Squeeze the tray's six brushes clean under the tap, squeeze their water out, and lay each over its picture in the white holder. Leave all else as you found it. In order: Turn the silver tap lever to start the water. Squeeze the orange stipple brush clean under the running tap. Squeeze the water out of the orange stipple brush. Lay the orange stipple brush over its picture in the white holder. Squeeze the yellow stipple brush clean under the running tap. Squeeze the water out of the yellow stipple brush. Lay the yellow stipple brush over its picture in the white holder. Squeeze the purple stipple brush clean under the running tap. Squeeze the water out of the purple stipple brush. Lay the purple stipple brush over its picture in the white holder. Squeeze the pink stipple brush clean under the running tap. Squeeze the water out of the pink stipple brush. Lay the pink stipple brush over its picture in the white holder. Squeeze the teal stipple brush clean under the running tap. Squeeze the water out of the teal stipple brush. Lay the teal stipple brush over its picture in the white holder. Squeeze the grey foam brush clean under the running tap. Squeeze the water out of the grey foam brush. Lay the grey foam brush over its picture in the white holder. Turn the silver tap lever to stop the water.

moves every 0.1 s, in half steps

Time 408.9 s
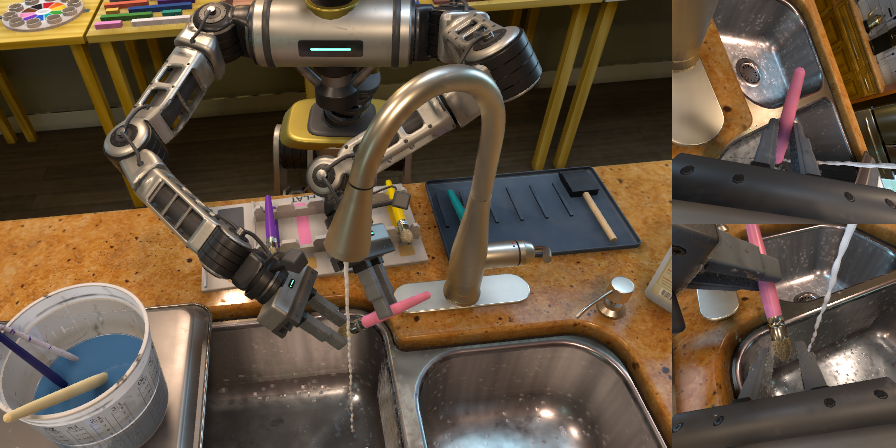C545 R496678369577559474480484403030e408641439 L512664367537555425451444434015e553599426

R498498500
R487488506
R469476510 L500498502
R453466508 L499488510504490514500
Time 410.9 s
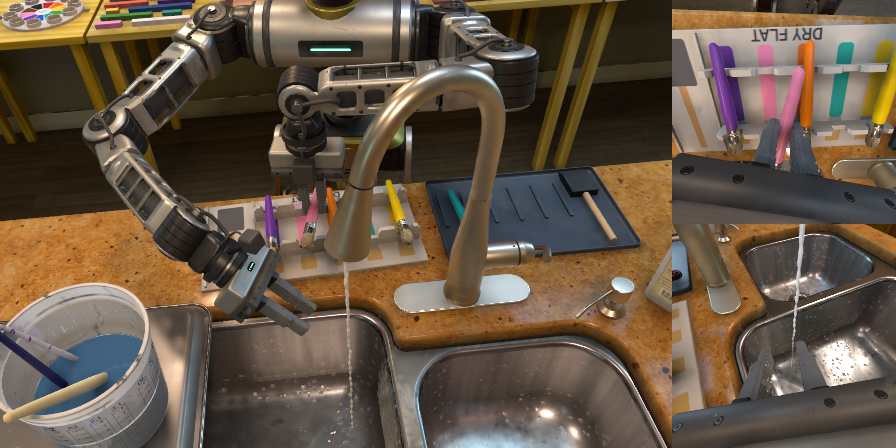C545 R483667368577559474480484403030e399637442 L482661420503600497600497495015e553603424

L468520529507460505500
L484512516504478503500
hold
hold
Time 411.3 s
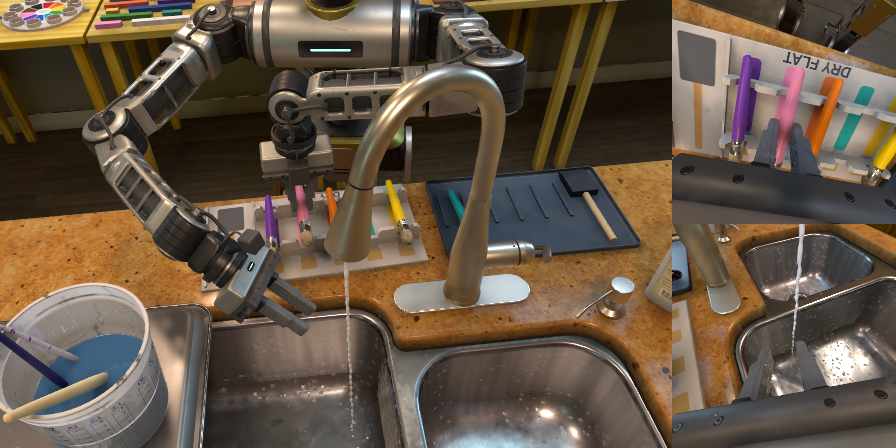C545 R483667368577559474480484403030e399637442 L477663424500600500599500515015e550605424

hold
hold
hold
L500518498498500498500
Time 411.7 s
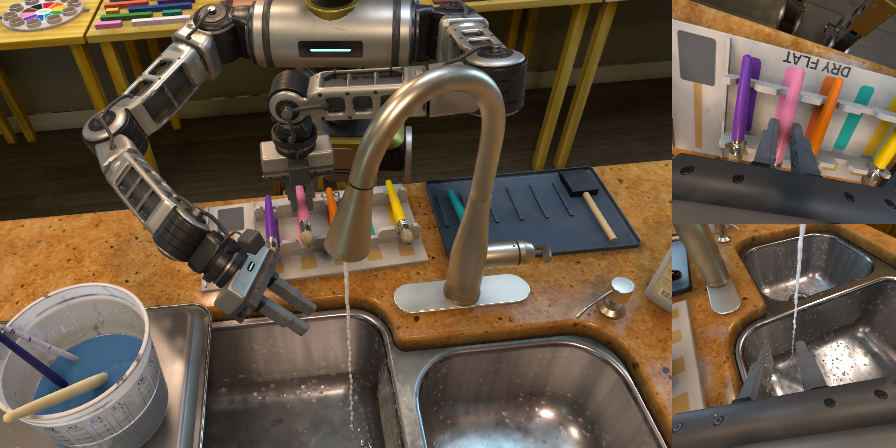C545 R483667368577559474480484403030e399637442 L478663424500600500599500515015e550605424

L498534498
L498534500500502500500
L498524500500502500512
L500514500
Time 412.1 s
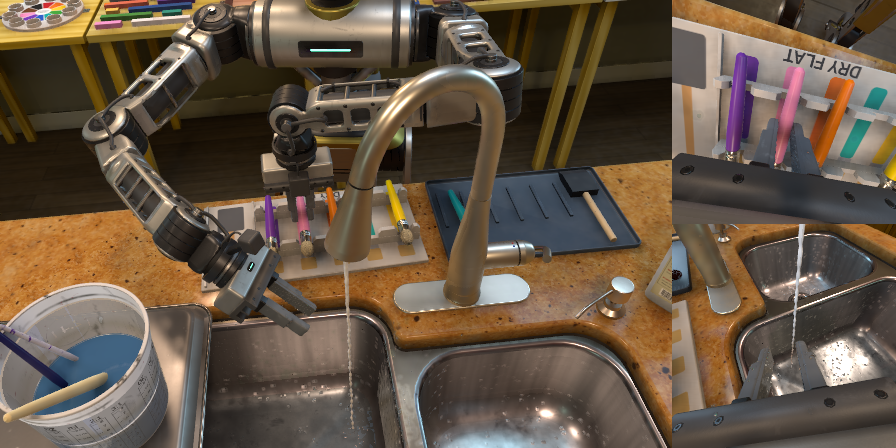C545 R483667368577559474480484403030e399637442 L477670424500600500599500514027e549608423

hold
hold
hold
hold
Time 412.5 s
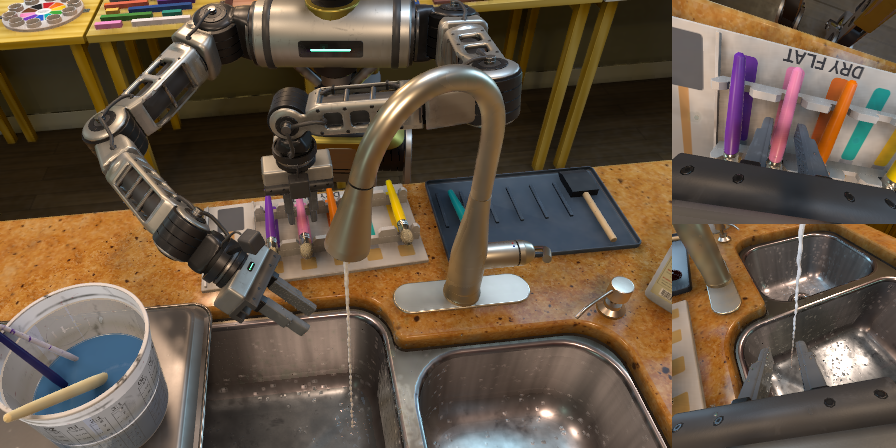C545 R483667368577559474480484403030e399637442 L477670424500600500599500514027e549608423

hold
L502468500
L510440501
L549442503
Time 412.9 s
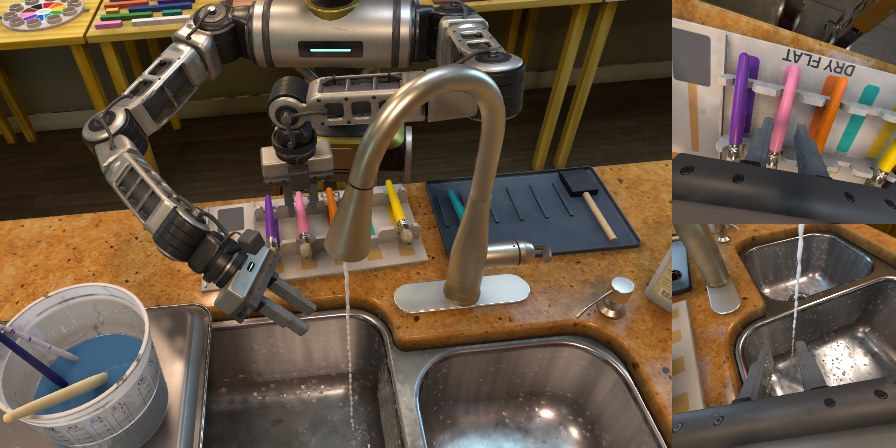C545 R483667368577559474480484403030e399637442 L478664424500600499599500514027e550605424

L594462506500498500500e593478516
L620482506e618488524
L628496509500498500500e626502535
L630504509502498500500e627514547
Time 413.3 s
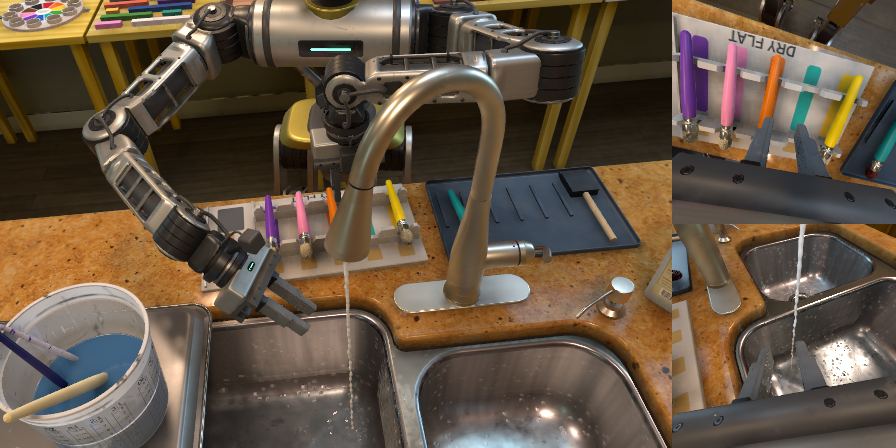C545 R483667368577559474480484403030e399637442 L501659426500600499599500515027e573603429

L630506509e623518560
L630506509502498498500
L628506509500498498500
L624514509500498500500
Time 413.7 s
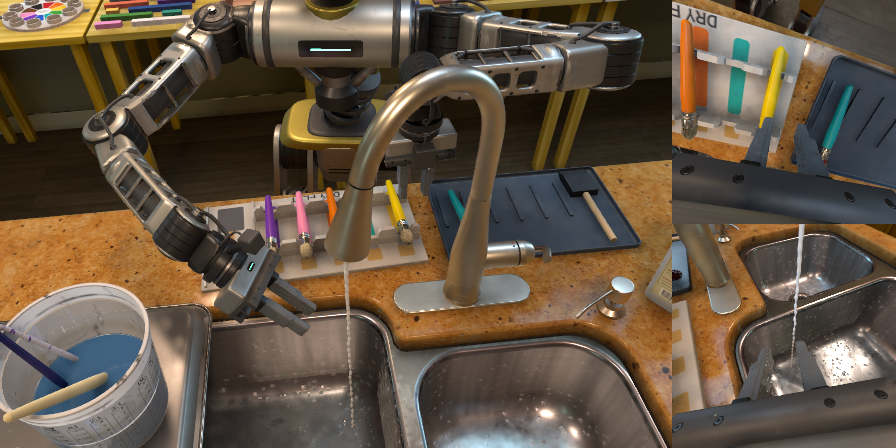C545 R483667368577559474480484403030e399637442 L529660428500600499599500517027e599608445

L614524509
L586532507
L555532503
L526520500
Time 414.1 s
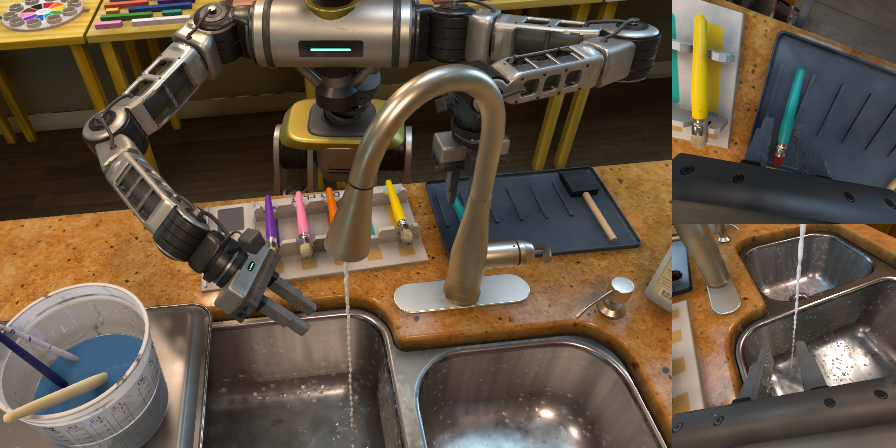C545 R483667368577559474480484403030e399637442 L548666429499600499598501517027e613615461

hold
L500502500500498498500
hold
hold
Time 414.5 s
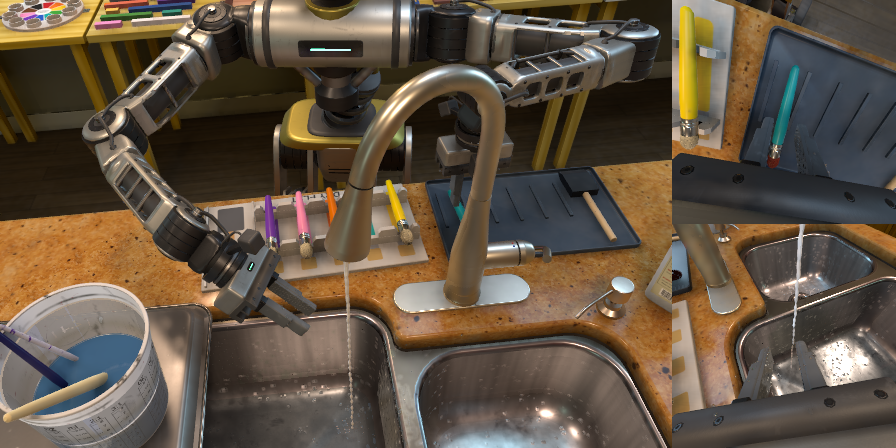C545 R483667368577559474480484403030e399637442 L549667429500600499598500518027e613615462

L500520500
L500538500
L500540500
L500532500
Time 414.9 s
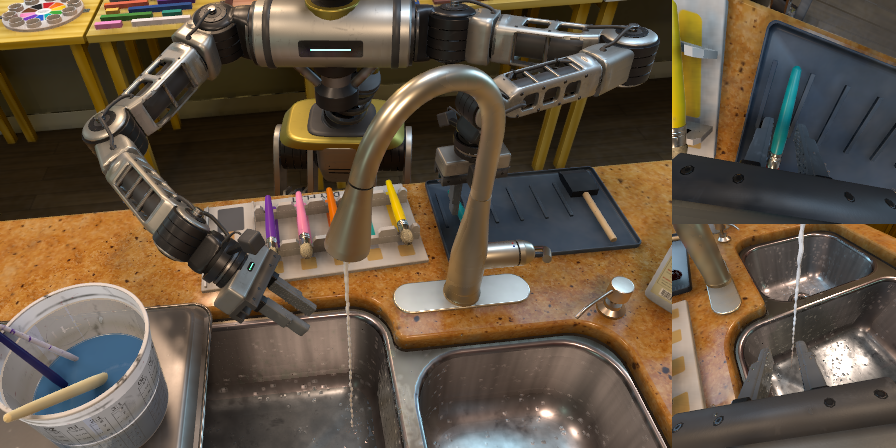C545 R483667368577559474480484403030e399637442 L549673429501600500598500518027e613617462

L498518500
L500508500
hold
hold
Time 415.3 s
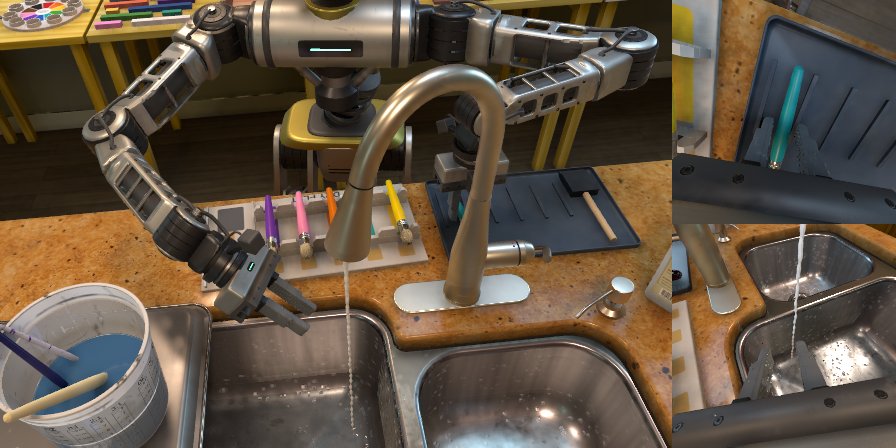C545 R483667368577559474480484403030e399637442 L549675429500600499598500518027e613618461

L500500500500500502473
hold
hold
hold
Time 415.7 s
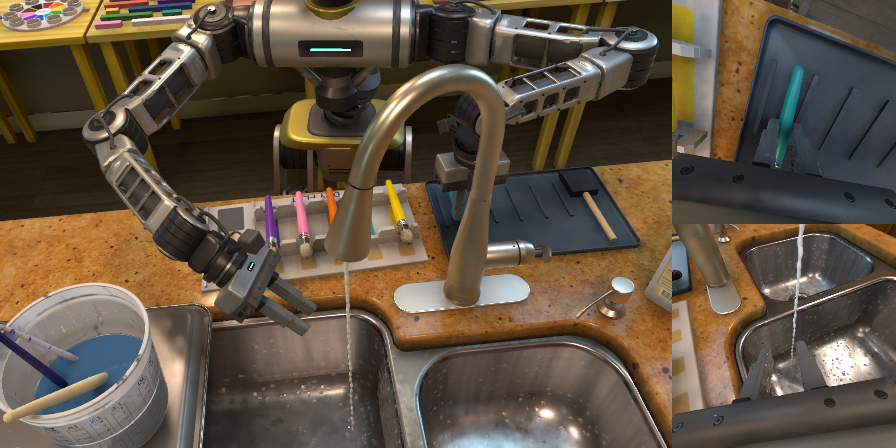C545 R483667368577559474480484403030e399637442 L549675429500600500598501518015e613618462

hold
hold
R500502502502500500500 L498468500e498480500
R500504502504502499500e500494500 L494438499500506498500e493472495
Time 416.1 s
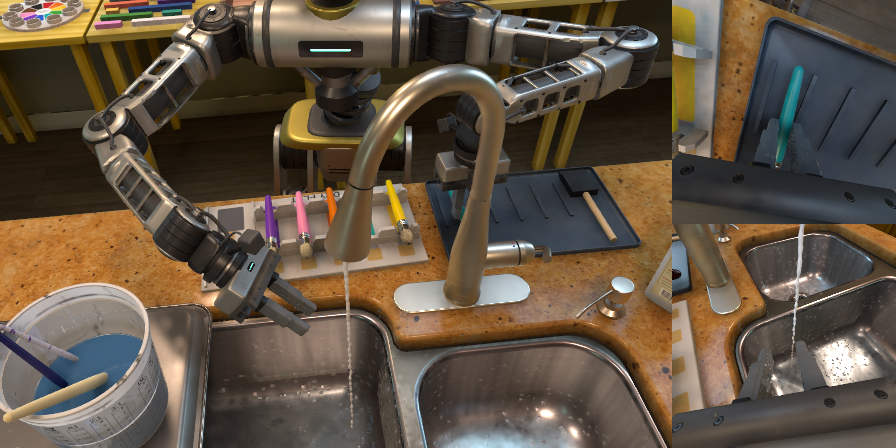C545 R483668368577559475480484403030e399637442 L549673429500600500598500518015e613617462

R501504504506502499500 L470426488495528495500
R501504504506502499500 L446434477491554493500
R501506506508502499500 L431448469489570491500
R501506506508502499500 L425462468488576489500
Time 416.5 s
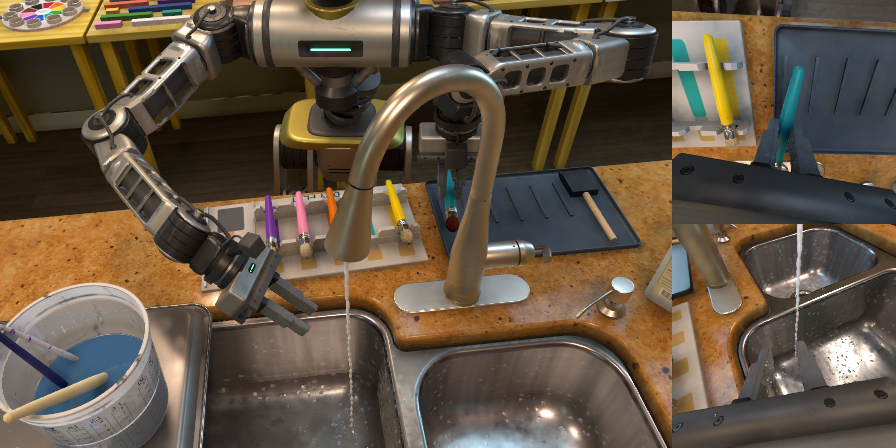C545 R483669369577559476478489403030e399636442 L539659425503600494599496484015e605610451

R503504506508502499500 L425468468486576486500e429464435
R503506506508502499500 L429472465481574482500e426466443
R501504506506502499500 L438480456481572476500e429470451
R501504504506500499500 L450490444480570470500
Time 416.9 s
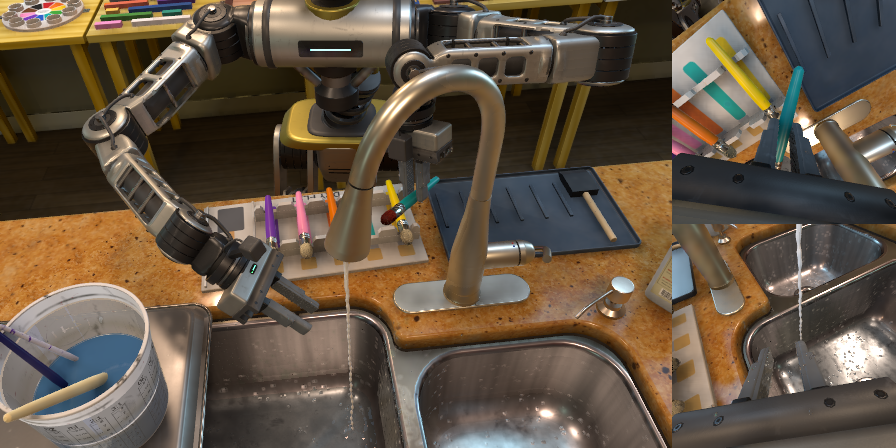C545 R483669370577560478477494403030e400636442 L524653417510597478573478436015e590603438

R501504504506500499500 L463498434477566467500
L470504427475564463500
L475508421474562459500
L477508418476560455500e451486482
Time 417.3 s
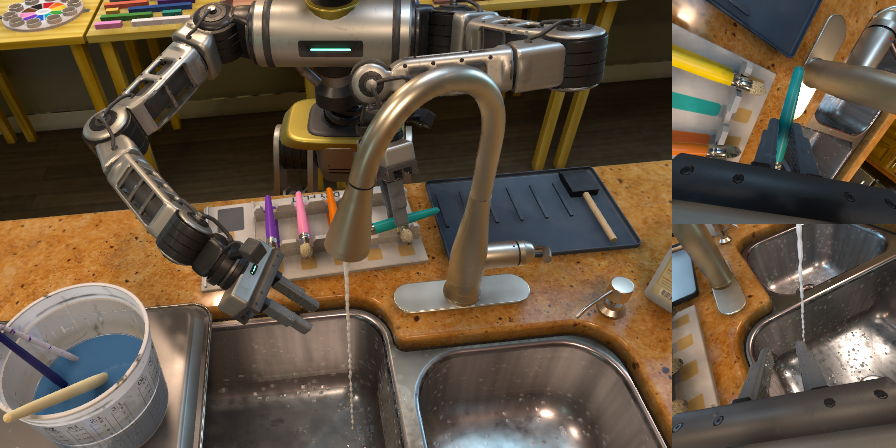C545 R483670371577560480477497403030e400637441 L517654402520587455526451417015e577601432

L477508420475558451500
R500500500 L477506420475554447500
L479508422474548443500
L481510422472544441500
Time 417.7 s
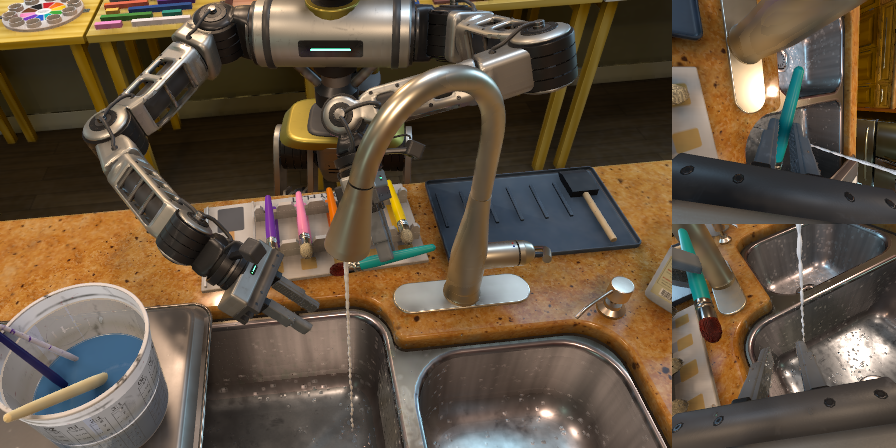C545 R483670371577560480477497403030e400637441 L512655384529567432472438427015e565598428

L483518420472540445500e440502488
R502502500 L487530419477534451500e448510489
R514512498 L497540436486520470500
R530524496 L507542459
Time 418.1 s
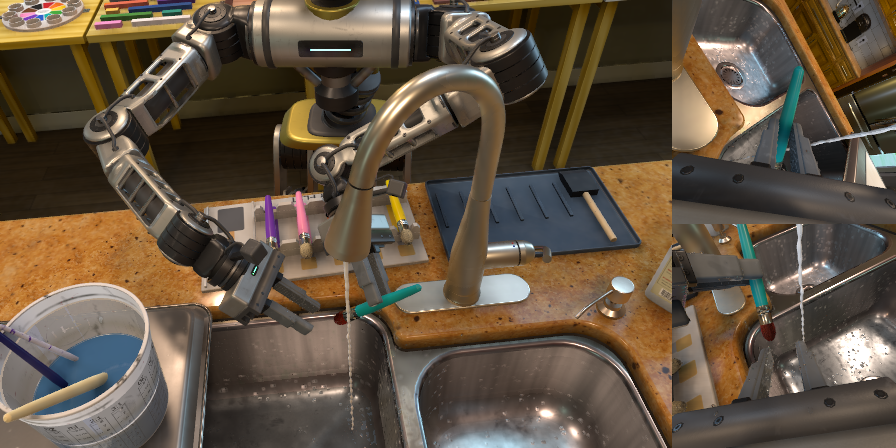C545 R484671371577560480477497403030e401637441 L509661368530544416436444448015e554601425

R544534494 L507528479
R550540493
R542534494 L502502500500500500500
R530524496500502500470
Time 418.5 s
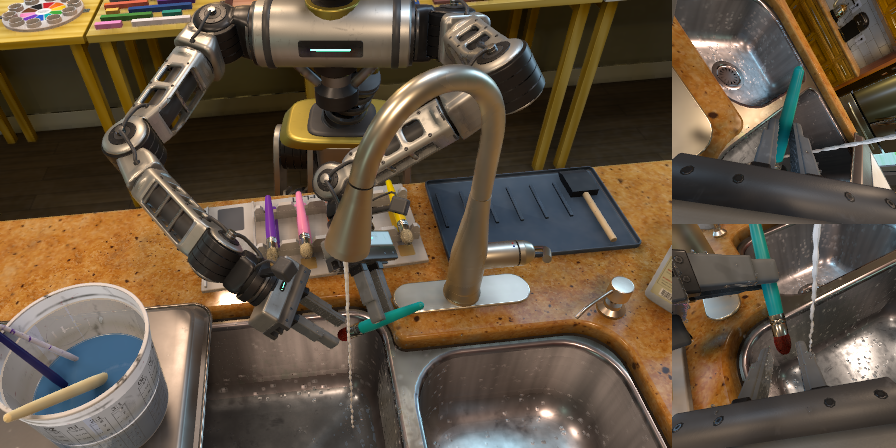C545 R494679370577560480477497403030e408641438 L510664366529544415435444448015e554603425

R516512498
R506504499
hold
hold
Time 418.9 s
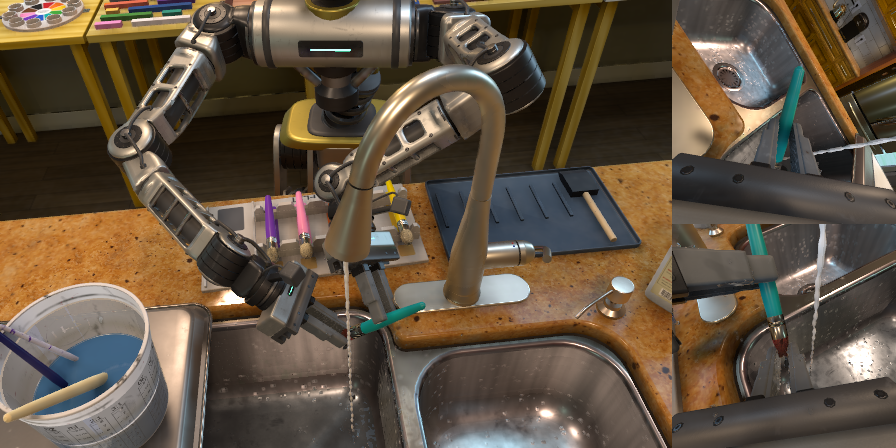C545 R496680369577560479476497403012e410641438 L510665366530544415435445448015e555603425

hold
hold
R505518477 L499516478
R508534455 L502532455
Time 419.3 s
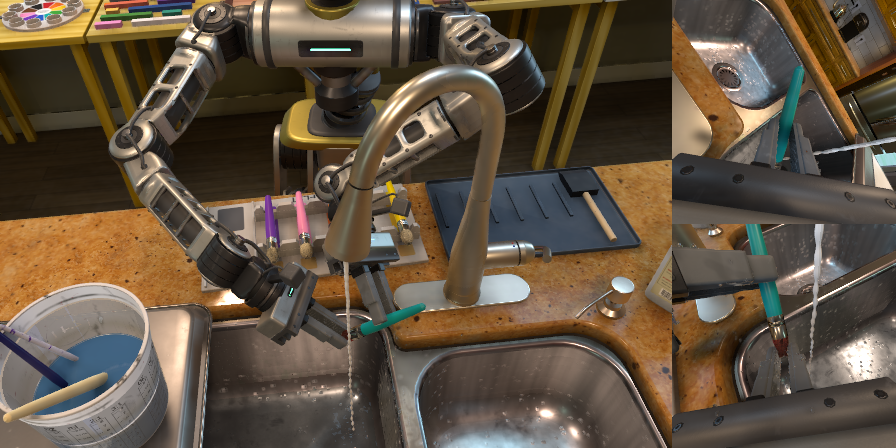C545 R496681367577560479476497403012e412642437 L510666364530544415435444448015e554604424

R511540448 L505540449
R510534456500500500512 L504532457
R507518475 L501518476
hold
